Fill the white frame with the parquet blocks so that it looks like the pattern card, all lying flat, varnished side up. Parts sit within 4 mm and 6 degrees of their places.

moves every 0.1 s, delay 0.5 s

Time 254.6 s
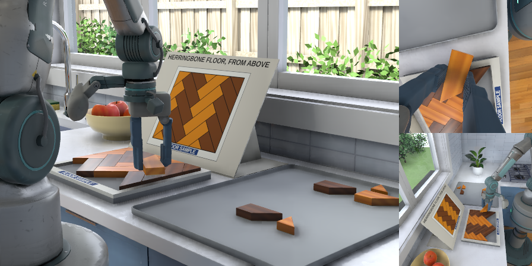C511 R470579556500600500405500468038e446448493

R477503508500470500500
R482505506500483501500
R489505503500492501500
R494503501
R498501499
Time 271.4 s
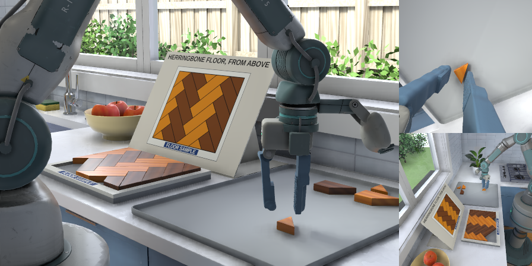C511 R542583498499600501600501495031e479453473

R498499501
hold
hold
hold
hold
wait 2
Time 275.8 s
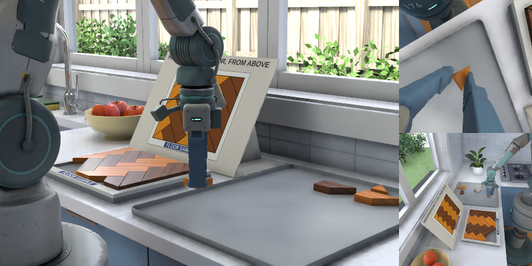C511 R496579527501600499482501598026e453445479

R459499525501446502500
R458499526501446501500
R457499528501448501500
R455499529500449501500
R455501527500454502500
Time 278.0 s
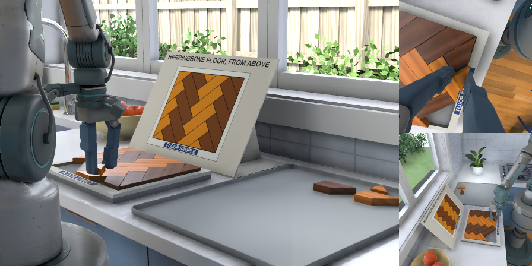C511 R445582560500600500426500433026e437448496

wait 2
R500503498
R500506498501501501500
R499508499
R499507499
R500505499
R502501500
R502499500
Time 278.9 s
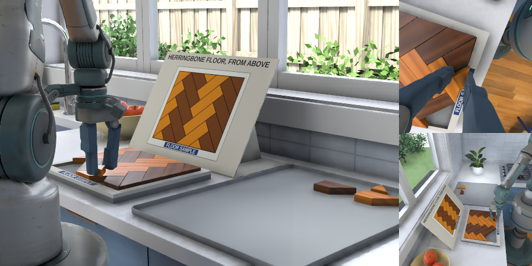C511 R445583559499600500426500433026e437448497

hold
hold
hold
hold
hold
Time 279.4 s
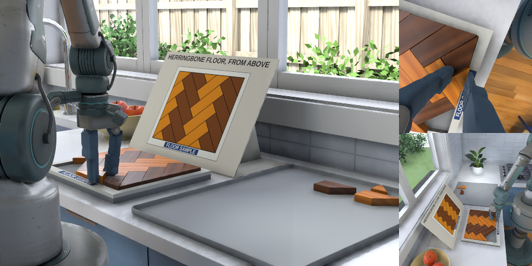C511 R445586560499600501425500434026e437449499

hold
R499499499500500500510
R499499499500500500505
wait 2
R500499498
hold
R499497498
R499494498
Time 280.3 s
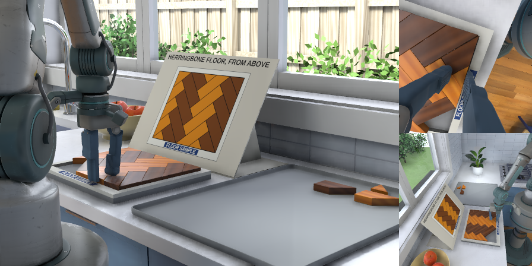C511 R445586560499600500425499434033e437449499

R499494498
R499496499
hold
hold
hold
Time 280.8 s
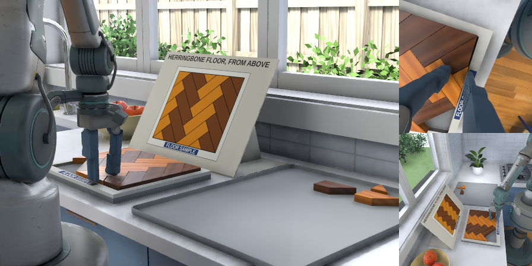C511 R445585560499600500425499434031e437449499

R507490497500501500512
R517483495500503500500
R533483491500505500500
R547490489500507500500
R556495488500507500500
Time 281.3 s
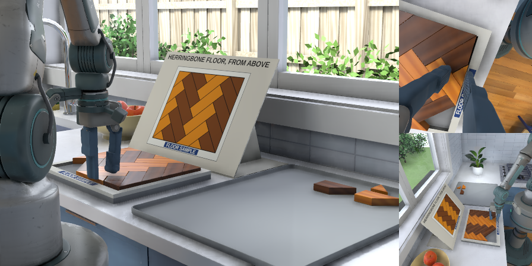C511 R445584560499600500425499434031e437449498

R559498487500506499500
R560500486500504499500
R560500485500503499500
R560499486
R560499486
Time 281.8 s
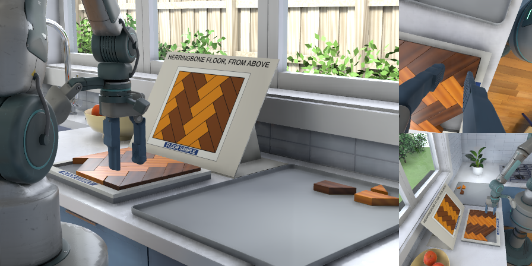C511 R460579557498600501420499439043e441447493

R561500486499499498500
R561500486499498498500
R561500486500497499500
R560499486500496499500
R561499486500496499500
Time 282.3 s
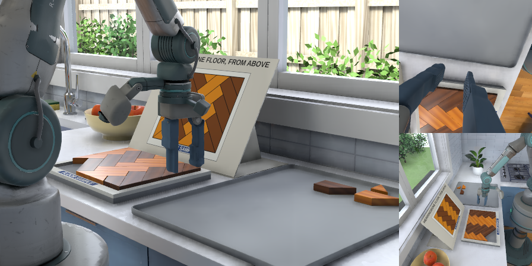C511 R494579549498600501417499444043e456450492

R560499486500496498500
R561500486500496498500
R560500487500495499500
R561500487500496499500
R561500487500496499500
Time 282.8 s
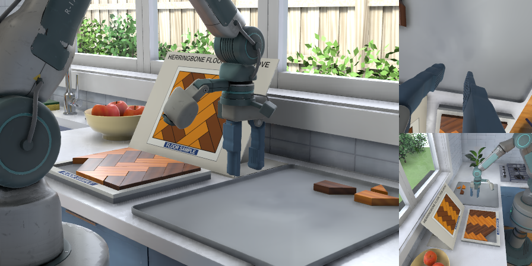C511 R522579543498600500420499440043e469454492

R560500486500497498500
R559500487500498498500
R552503488
R542506491
R527508494
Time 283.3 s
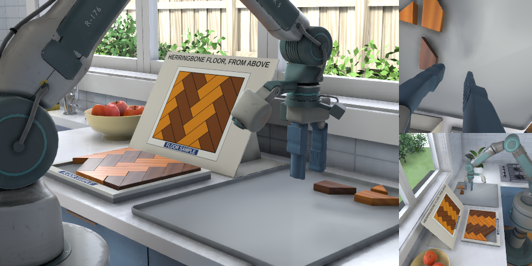C511 R554579537498600501425499434043e485463492

R515508497500501499500
R505506499
R501504499
hold
R499500500
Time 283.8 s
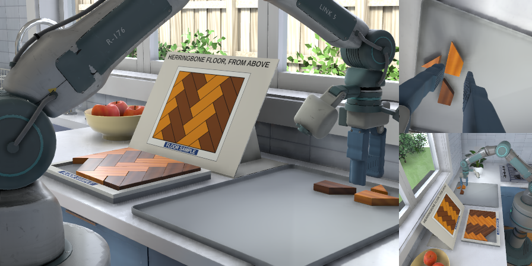C511 R580580531499600500426500432043e502477491

hold
hold
hold
hold
hold
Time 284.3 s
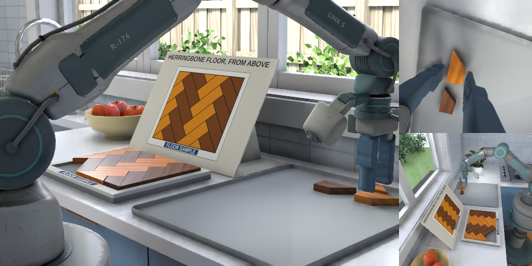C511 R583583530500600500426500433043e505481491

R498498500
hold
hold
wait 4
R499504499
R499509499499501499500
